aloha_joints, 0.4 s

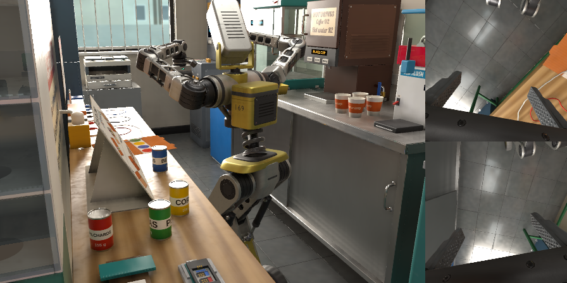R joints -7 116 26 104 -60 100 -156, 348 -386 239, 0 0 -100, 0 100 0, 110. L joints 112 4 -91 73 111 -97 71, 439 -41 193, 0 0 -100, 0 100 0, 110. Torso joints 347. Base. Camera -1070 1194 505, 69 -66 -28, -69 -72 -1
[1.948, 0.066, -1.582, 1.281, 1.929, -1.689, 1.236, 1.00, -0.121, 2.031, 0.459, 1.808, -1.042, 1.746, -2.720, 1.00, 0.347, 0.000, 0.000, 0.000]

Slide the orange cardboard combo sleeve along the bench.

[1.947, 0.070, -1.582, 1.284, 1.928, -1.689, 1.236, 1.00, -0.123, 2.033, 0.460, 1.809, -1.041, 1.744, -2.718, 1.00, 0.347, 0.001, 0.000, 0.178]
